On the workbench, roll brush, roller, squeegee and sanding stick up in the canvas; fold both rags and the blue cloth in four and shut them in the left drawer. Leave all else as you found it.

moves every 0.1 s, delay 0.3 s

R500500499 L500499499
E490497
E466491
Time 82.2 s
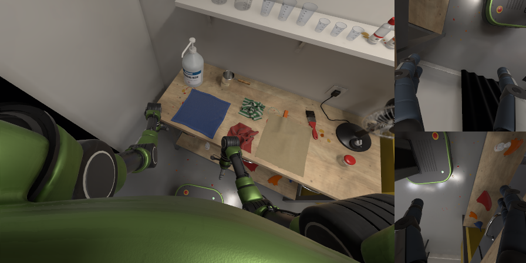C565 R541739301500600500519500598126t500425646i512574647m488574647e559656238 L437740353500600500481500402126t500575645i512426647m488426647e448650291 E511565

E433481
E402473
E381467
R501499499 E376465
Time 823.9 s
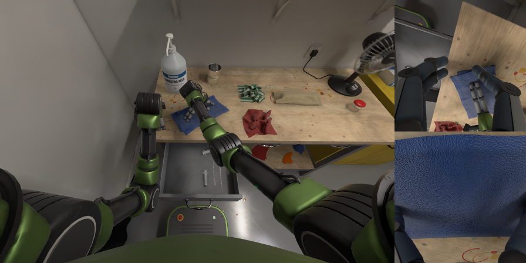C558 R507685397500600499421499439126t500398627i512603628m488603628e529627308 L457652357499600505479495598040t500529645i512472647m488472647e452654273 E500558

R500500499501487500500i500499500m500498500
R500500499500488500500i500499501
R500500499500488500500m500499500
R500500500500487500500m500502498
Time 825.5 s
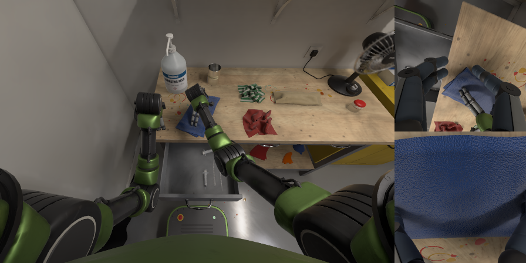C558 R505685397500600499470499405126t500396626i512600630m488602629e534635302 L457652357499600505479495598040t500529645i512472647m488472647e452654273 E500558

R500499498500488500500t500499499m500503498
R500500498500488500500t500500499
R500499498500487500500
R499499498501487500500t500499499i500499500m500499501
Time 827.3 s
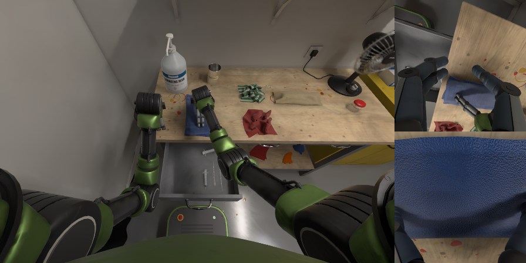C558 R505685397500600499512499401126t500396626i512604627m488602629e537638299 L457652357499600505479495598040t500529645i512472647m488472647e452654273 E500558

Ri500501499m500502499
Rt500498499
R500498499m500501499
R500494499t500499499
R501488499501500501500m500499500
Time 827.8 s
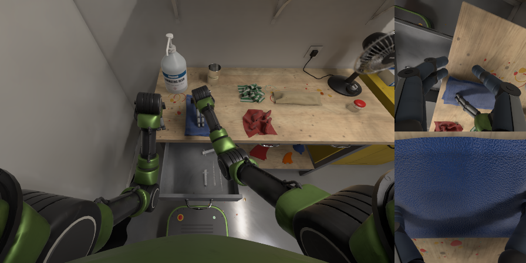C558 R505685397500600499512499401126t500398628i512603628m488603628e537638299 L457652357499600505479495598040t500529645i512472647m488472647e452654273 E500558

R502483498501501501500t500501500
R504480497501502500500
R507479497500503500500m500501499
R510481498500504500500t500499499
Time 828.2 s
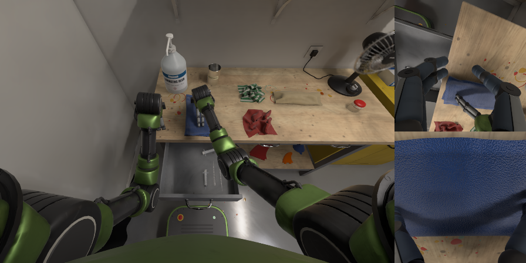C558 R504683397500600500512500401126t500396626i512601629m488602628e537638299 L457652357499600505479495598040t500529645i512472647m488472647e452654273 E500558

R512484498500504500500
R511487499500503500500
R509490499500502500500
R506493499
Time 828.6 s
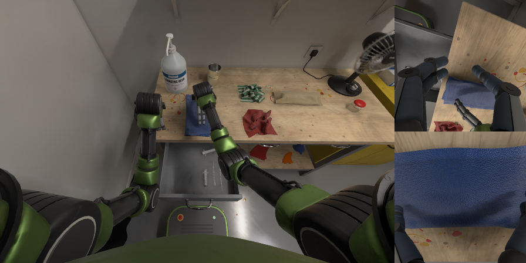C558 R506676396499600500508500400126t500399628i512601629m488601630e538638299 L457652357499600505479495598040t500529645i512472647m488472647e452654273 E500558

hold
hold
hold
hold
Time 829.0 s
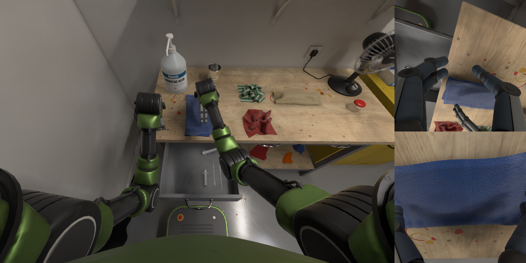C558 R510673396499600500505500400126t500399628i512601629m488601630e539639299 L457652357499600505479495598040t500529645i512472647m488472647e452654273 E500558

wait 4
Rt500499500i500500501m500501500
Rt500505505i500494505m500495505
Rt500516512i500483512m500484512
Rt500523515i500476515m500476515
Rt500521512i500479512m500478512
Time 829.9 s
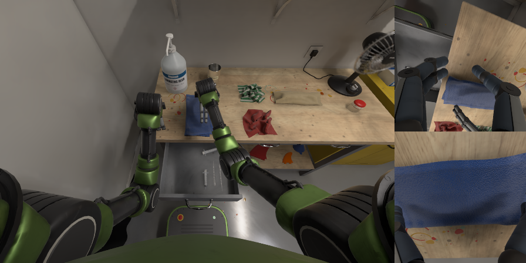C558 R510673396499600500505500400126t500398627i512602629m488602629e539638299 L457652357499600505479495598040t500529645i512472647m488472647e452654273 E500558

Rt500513507m500486507
hold
hold
hold
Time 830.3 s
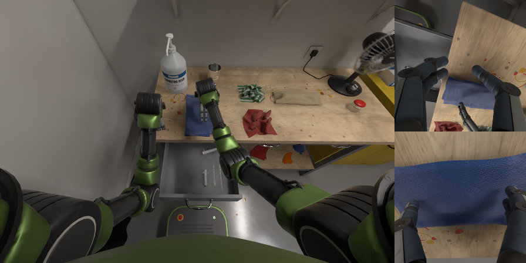C558 R510673396499600500505500400126t500421643i512578645m488578645e539639299 L457652357499600505479495598040t500529645i512472647m488472647e452654273 E500558

R503497499500501500500t500508500i500491500m500492500
R507494498500502500500t500512500i500487500m500488500
R512490497500503500500t500512500i500488500m500489500
R515488496500504500500t500511500i500488500m500489500
R518487495500504500500t500512500i500488500m500489500
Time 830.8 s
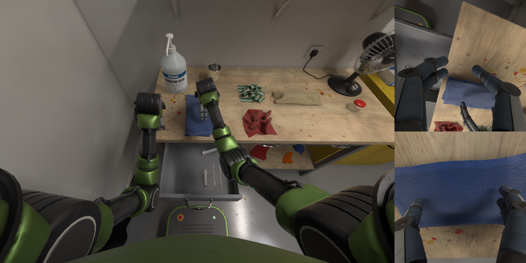C558 R510672396499600500505500400122t500429646i512569647m488569647e539639299 L457652357499600505479495598040t500529645i512472647m488472647e452654273 E500558

R518487495500504500500t500511500i500488500m500489500
R519489494500504500500t500511500i500488500m500489500
R519490494500504500500t500511500i500488500m500489500
R520491493500505500500t500511500i500488500m500489500
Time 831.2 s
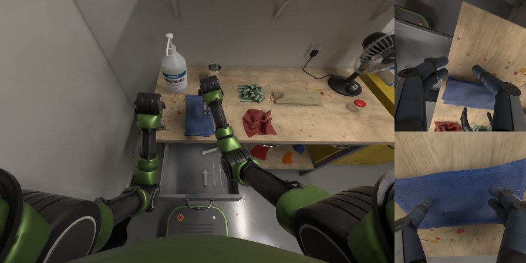C558 R516668395499600500500500400092t500445646i512553647m488555647e540639299 L457652357499600505479495598040t500529645i512472647m488472647e452654273 E500558

R520491493500505500500t500511500i500488500m500488500
R520492492500504500500t500512500i500488500m500488500
R520493492500504500500t500512500i500488500m500488500
R520494491500504499500t500511500i500495500m500489500
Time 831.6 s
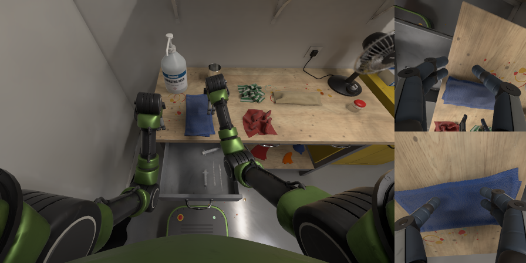C558 R522665393499600500495500400065t500458646i512539647m488542647e543640297 L457652357499600505479495598040t500529645i512472647m488472647e452654273 E500558

R520495491500504499500t500506500i500495500m500495500
R520495491500503500500t500502500i500498500
R519496490499503500500t500507498i500493499m500495499
R517497490500503500500t500501500i500498500m500498500
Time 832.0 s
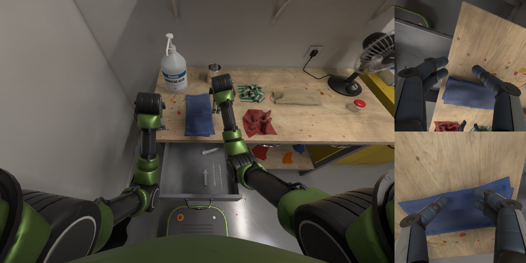C558 R529663390499600501490500401039t500472646i512528647m488528647e545642296 L457652357499600505479495598040t500529645i512472647m488472647e452654273 E500558

R515498491500503500500
R512498493
R509498495500502500500t500499500i500501500
R505499496
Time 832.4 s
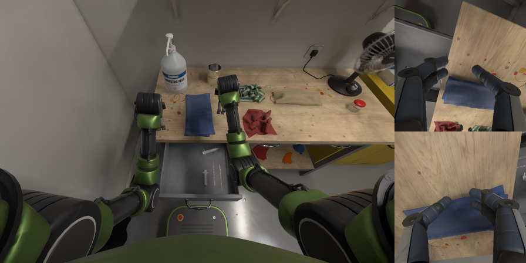C558 R536662387499600500486500401031t500475645i512524646m488525647e548644294 L457652357499600505479495598040t500529645i512472647m488472647e452654273 E500558

hold
hold
hold
R497500500500499500500 L505501503t500497500i500503500m500503500
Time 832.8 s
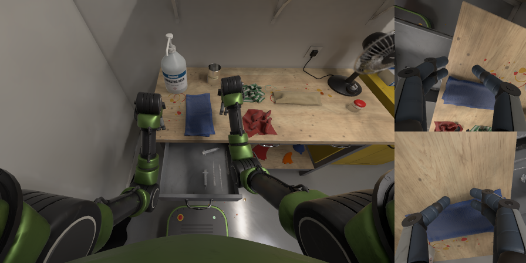C558 R538661386499600500484500401034t500474646i512525647m488525647e549645292 L457652357499600505479495598040t500529645i512472647m488472647e452654273 E500558

R494501502500498501500 L510502508500501499500t500492498i500506499m500506499
R490501503500497501500 L516504514500502499500t500498500i500503500m500503500
R487502504500497502500 L520505518500503499500t500491497i500507498m500508498
R485503505500497502500 L523507520500503499500t500502501i500499500m500499500
R484504505500497502500 L523507521500503498500
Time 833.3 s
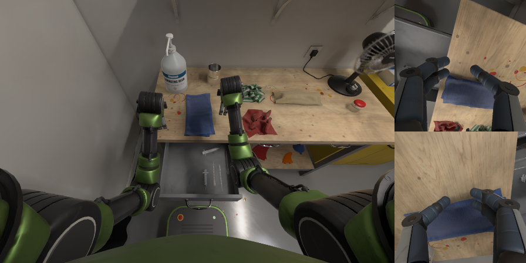C558 R537662387499600500485500401034t500474646i512525647m488525647e549645293 L459653359499600505480495598032t500524645i512475646m488475646e452653274 E500558

R485505505501497502500 L523508521500503498500i500497501
R485505505501497502500 L522509521500503498500
R486506504501496502500 L522510521499503498500
R485506504500496502500 L521511522499503498500
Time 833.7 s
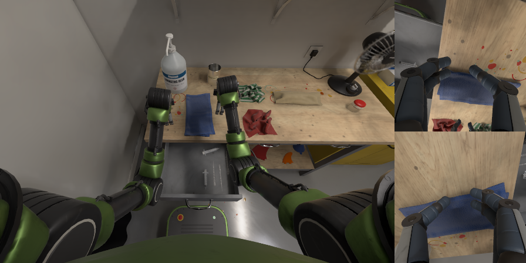C558 R532663388497600500489499401034t500474646i512525647m488525647e548644294 L467656367501600504483496598032t500525645i512476646m488476646e454652278 E500558

R485506504500496502500 L521512522500503498500
R485507505500496502500 L521512522500503498500
R485508505501495501500 L520512522500504498500
R486509504501495501500 L520511522500504498500
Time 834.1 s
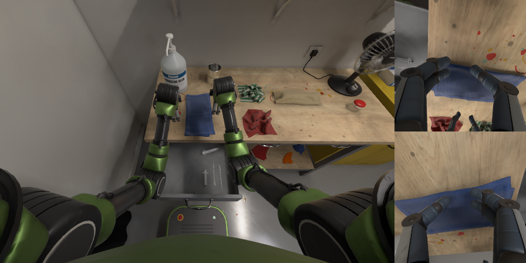C558 R527666390494600500493500400034t500474646i512525647m488525647e546643294 L475659375503600502487498599034t500526646i512475646m488475646e457649283 E500558

R487509504500496501500 L519513522500504498500
R489509503500496501500 L519514522500503498500
R491511503500497501500 L518516521500504498500
R492513502500497501500 L516518519500504498500
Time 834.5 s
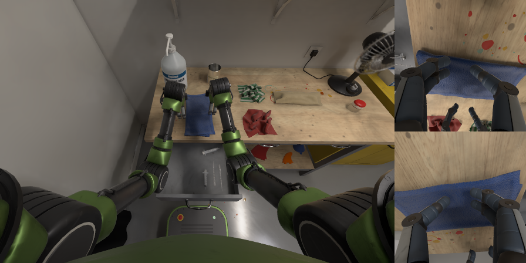C558 R522669392493600500499500400034t500474646i512525647m488525647e545642295 L482664383505600502491499600034t500526646i512475646m488475646e459646288 E500558

R494513501 L512520514
R496512500 L508520509
R498510499 L504517505
R499507499 L502513502500500500500
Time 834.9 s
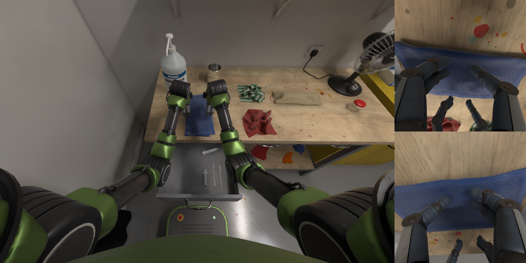C558 R518673394492600499503500400034t500474646i512525647m488525647e544642296 L488670390507600501496500600034t500526646i512475646m488475646e462643293 E500558

R499504499
L500503500
hold
hold
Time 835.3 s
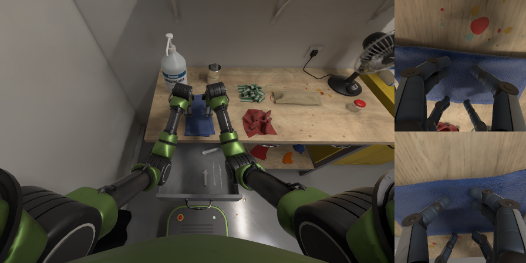C558 R517677394492600499503500400034t500474646i512525647m488525647e544642295 L490676392508600500496500600034t500526646i512475646m488475646e462642294 E500558

hold
R500502499 L500502499
R500504499 L500505499
R500507499 L500508498
R500507499 L500508498
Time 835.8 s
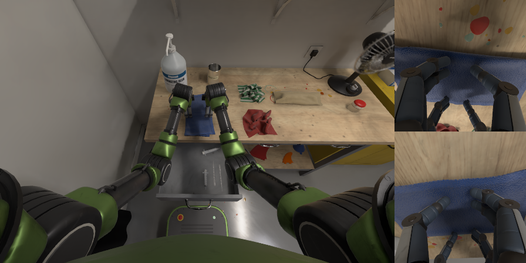C558 R517677394492600499503500400034t500474646i512525647m488525647e544642295 L490677393508600500496500600034t500526646i512475646m488475646e462642294 E500558

R500506499 L500506499
R500505499 L500504499
R501504499 L500504499
R501504499 L500504499
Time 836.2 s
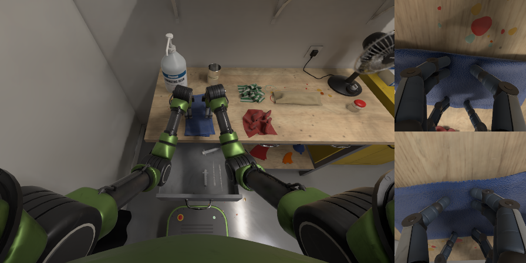C558 R517679394492600499503500400034t500474645i512525647m488525647e544642295 L490679393508600500496500600034t500526646i512475646m488475646e462643294 E500558

R500504499 L500504499
hold
hold
Rt500505500i500496501m500495500 Lt500495500i500504501m500504501
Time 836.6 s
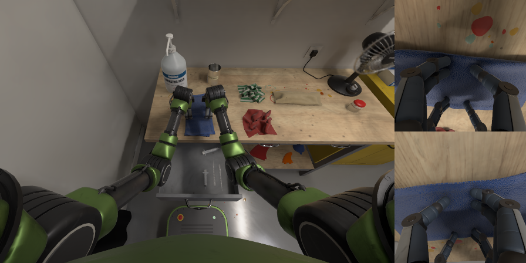C558 R517680394492600500503500400033t500474645i512525646m488525647e544643295 L490680393508600501496500600034t500526645i512475646m488475646e462643294 E500558

Lm500504500
Rt500505500m500494500 Lt500495500m500505500
Rt500505500i500495500m500494500 Lt500495500i500505500m500505500
Rt500505500i500495500m500494500 Lt500495500i500505500m500505500
Rt500505500i500495500m500494500 Lt500495500i500505500m500505500
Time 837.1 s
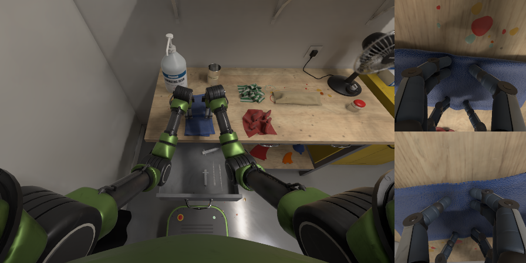C558 R517680395492600500503500400030t500476645i512524646m488523647e544642295 L490680393508600501496500600030t500524645i512477646m488476647e462643295 E500558

Rt500505500i500495500m500494499 Lt500495500i500505500m500505500
Rt500505500i500496500m500494499 Lt500495500m500505500
Rt500505500i500496500m500494499 Lt500495500i500504500m500505500
Rt500505500i500496501m500495500 Lt500494500i500504501m500506500
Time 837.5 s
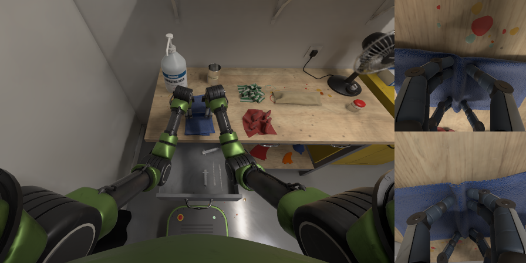C558 R517680395492600499503500400019t500482645i512519646m488517647e544642296 L490680394508600500496500600019t500518646i512481646m488482647e462643295 E500558

Rt500505500m500495500 Lt500494500m500506500
Rt500506500i500495500m500494500 Lt500494499i500505500m500506499
Rt500501499i500494499m500493499 Lt500498499i500506500m500507499
Ri500494500m500492499 Li500506500m500507499
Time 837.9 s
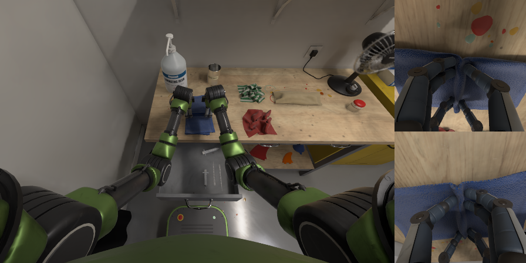C558 R517680395492600500503500400010t500486646i512515646m488512647e544642295 L490680394508600501496500600011t500513646i512485646m488486647e462643295 E500558

Rm500492499 Li500501499m500507499
Ri500499500m500492499 Li500500499m500508499
Ri500498499m500496498 Lt500491497i500507498m500507497
Rt500514494i500489495m500487493 Lt500479490i500516494m500516492
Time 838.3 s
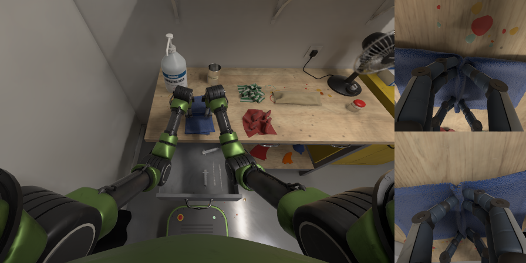C558 R517680395492600500503500400007t500487646i512512647m488510648e544643296 L490680394508600501496500600007t500512646i512488647m488490648e462643295 E500558

Rt500525487i500480491m500478488 Lt500469481i500524488m500525485
Rt500532480i500474487m500473484 Lt500468479i500524487m500527484
Rt500530481i500476487 Lm500526485
hold
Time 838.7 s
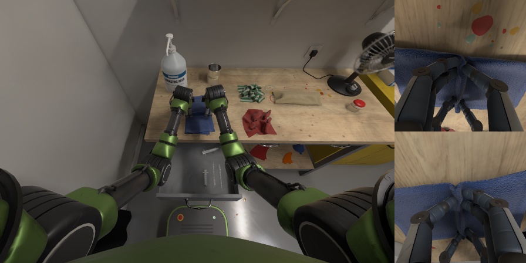C558 R517680395492600500503500400004t500487645i512510646m488507647e544642296 L490680394508600501496500600003t500511646i512491646m488491647e462643295 E500558

Rt500529482i500477488
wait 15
R501501499 L499501499
R501499499 L499499499
R501496499 L499495499
R501492499 L499491499
R501487499 L499487499
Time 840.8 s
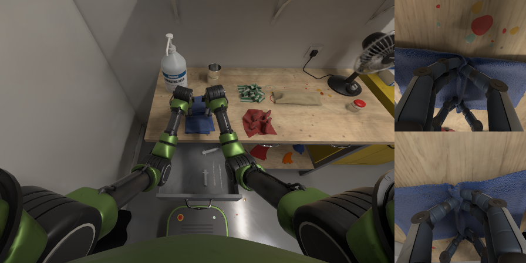C558 R517680394492600500503500400000t500489644i512508645m488505646e544642295 L490680393508600501496500600001t500510645i512492645m488492647e462643294 E500558

R501483498 L499484498
R501480498 L499480498
R501480499 L499479499
R501485499 L499484499
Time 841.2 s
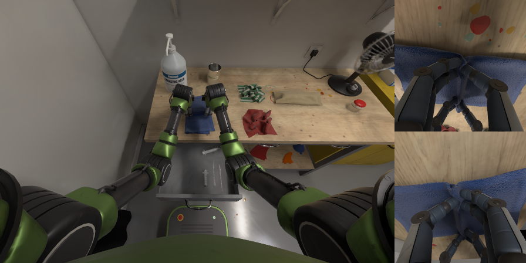C558 R517677394492600499503500400000t500489644i512508646m488505646e544642295 L490677393508600500496500600000t500510645i512492645m488493647e462642294 E500558

hold
R501497499
hold
hold
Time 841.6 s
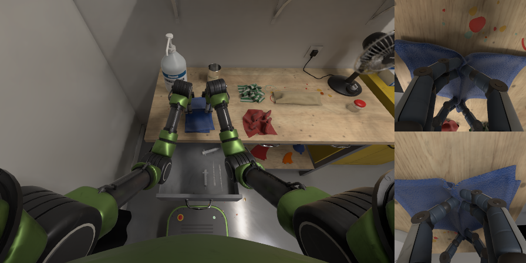C558 R517671394492600499503500400000t500489644i512508646m488505646e544641296 L490671393508600500496500600000t500510645i512492645m488493647e463642295 E500558

R501494499 L500495499
R501489499 L500489499
R501481499 L500481499
R501477498 L499476498
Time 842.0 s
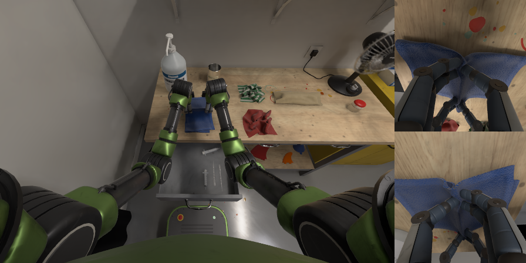C558 R517671394492600499503500400000t500489644i512508646m488505646e544641296 L490671393508600500496500600000t500510645i512492645m488493647e463641295 E500558

R501473498 L499473498
R501472497 L499472497
R501472497 L499472497
R500472497 L499473497500501500500
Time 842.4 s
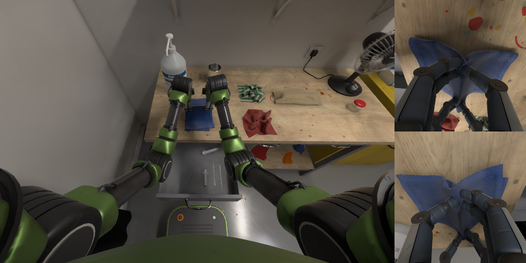C558 R517665394492600499503500400000t500489644i512508646m488505646e543640298 L490665392508600500496500600000t500510645i512492645m488493647e463640297 E500558

R500471496500501500500 L498473497
R499471495 L497472496
R498472494 L497472494
R498473493500501500500 L496472493
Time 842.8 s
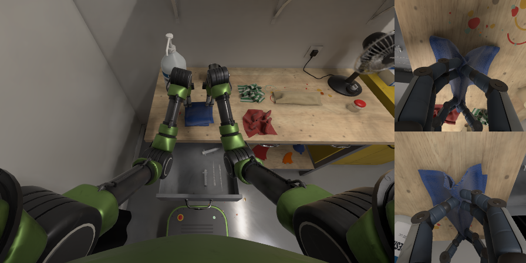C558 R517655393492600499503500400000t500489644i512508646m488505646e543638300 L490655392508600500497500600000t500510645i512492645m488493647e464639299 E500558

R497474490 L495474491500501500500
R496475487500501500500 L494475489
R495478483500501500500 L493478485
R494481480 L492480481500501500500
